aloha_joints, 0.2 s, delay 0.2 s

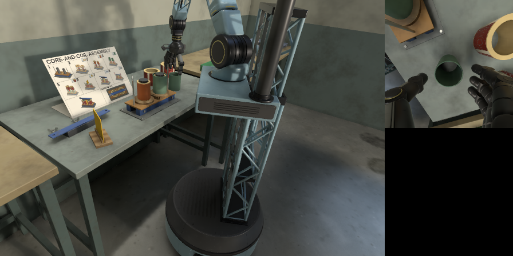R joints 54 31 -4 120 5 29 -10, 363 -469 922, 1 -1 -100, 62 -78 1, 99, tips 0 -62 176, 30 60 178, 0 60 178, -30 60 178. Torso joints 533. Base. Camera 137 994 1394, 4 -85 -53, -99 -10 8
[0.940, 0.539, -0.070, 2.092, 0.081, 0.505, -0.169, 0.65, 0.000, -0.062, 0.176, 0.030, 0.060, 0.178, 0.000, 0.060, 0.178, -0.030, 0.060, 0.178, 0.533, 0.000, 0.000, 0.000]

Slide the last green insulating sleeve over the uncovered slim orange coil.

[0.951, 0.599, -0.061, 2.095, 0.088, 0.442, -0.182, 0.65, 0.000, -0.062, 0.176, 0.030, 0.060, 0.178, 0.000, 0.060, 0.178, -0.030, 0.060, 0.178, 0.533, 0.000, 0.000, 0.000]
